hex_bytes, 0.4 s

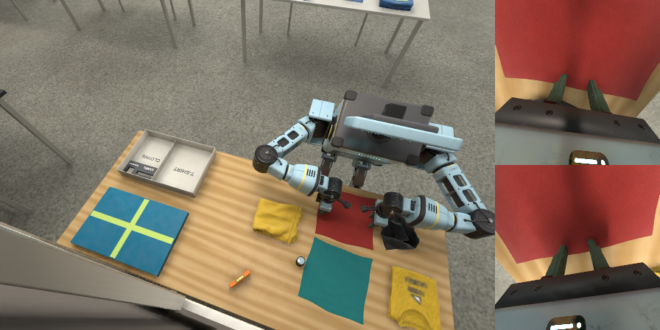R 341 1122 467, 2 100 -1, -32 0 -95, 40. L 562 1122 398, 0 100 0, 33 0 95, 40. Base. Camera 1136, -2 84 54, 100 2 0

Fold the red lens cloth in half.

7FF8057FE7F4801803BAC80A8017F47EA806801BAD800800800
